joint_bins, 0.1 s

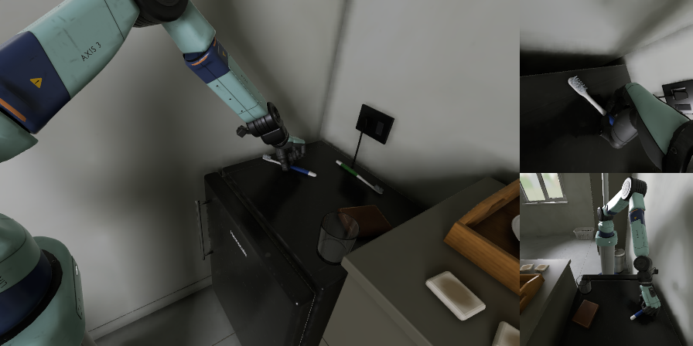R joints -29 65 -15 75 -32 1 21, 702 206 -1, 17 -29 -94, 86 51 0, 2, tips 17 34 106, 19 57 108, 6 43 69, -10 40 61, -21 39 55. Camera 209 -358 512, 45 67 -59, 85 -52 6

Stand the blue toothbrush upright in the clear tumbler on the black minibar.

129 128 128 128 128 128 128 1 128 128 128 128 128 128 128 128 127 128 128 128 128 129 127
